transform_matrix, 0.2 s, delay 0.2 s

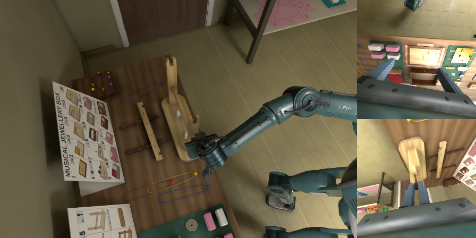R 628 -84 237, 29 -50 -82, 86 51 0, 11. L 329 325 244, 13 5 -99, -35 94 0, 110. Base. Camera 609 253 1097, 11 -43 -90, -98 -21 -2
right matrix: -0.416 0.861 0.293 0.628 0.701 0.509 -0.499 -0.084 -0.579 -0.002 -0.815 0.237; gripper: 0.011
left matrix: -0.928 -0.349 0.134 0.329 -0.345 0.937 0.049 0.325 -0.142 0.000 -0.990 0.244; gripper: 0.110
base: 0.000 0.000 0.000

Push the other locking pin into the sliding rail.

right matrix: -0.420 0.861 0.287 0.632 0.708 0.508 -0.490 -0.091 -0.568 -0.002 -0.823 0.226; gripper: 0.000
left matrix: -0.928 -0.349 0.134 0.329 -0.345 0.937 0.049 0.325 -0.142 -0.001 -0.990 0.244
